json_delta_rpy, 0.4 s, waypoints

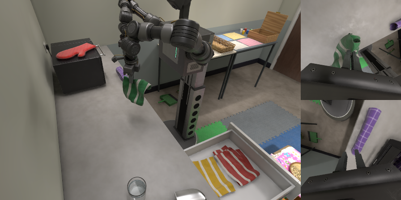R 355 -336 1112, 0 0 -100, 83 56 0, 24. L 501 202 1200, -1 -14 -99, -65 -76 11, 5. Camera 770 1013 1739, -34 -70 -63, -90 43 0

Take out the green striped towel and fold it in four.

{"right": {"position": {"x": 1.6, "y": 3.0, "z": 0.9}, "rotation": {"roll": -0.1, "pitch": 0.0, "yaw": 0.1}}, "left": {"position": {"x": -0.2, "y": 2.2, "z": -0.4}, "rotation": {"roll": -0.1, "pitch": 0.0, "yaw": 0.0}, "grip": 0.03}}
